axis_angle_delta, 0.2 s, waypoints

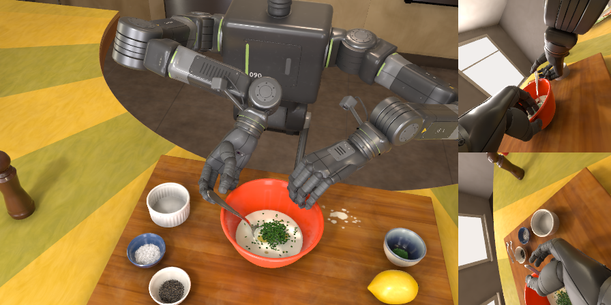R 587 -21 157, 98 13 -11, 0 -63 -78, 24, tips 15 27 124, 24 66 125, 6 66 125, -10 40 66, -22 39 60. L 523 140 126, 23 -29 -93, -58 73 -37, 16, tips 15 -34 123, 21 -66 125, 4 -66 125, -12 -67 122, -28 -69 109. Camera 1064 116 720, -71 -17 -68, -24 97 1

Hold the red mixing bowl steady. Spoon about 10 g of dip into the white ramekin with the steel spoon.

right position: 0.3 0.1 0.0; rotation: 0.23 -0.40 0.89 0.1; gripper: 2.4; thumb: 0.0 0.0 0.0; index: 0.0 0.0 0.0; middle: 0.0 0.0 0.0; ring: 0.0 0.0 0.0; little: 0.0 0.0 0.0
left position: 0.2 -0.1 -0.3; rotation: -0.32 -0.81 0.50 0.1; gripper: 2.3; thumb: 0.0 0.7 0.1; index: 0.0 0.0 0.1; middle: 0.0 -0.1 0.1; ring: 0.0 0.0 0.0; little: 0.0 0.0 0.0
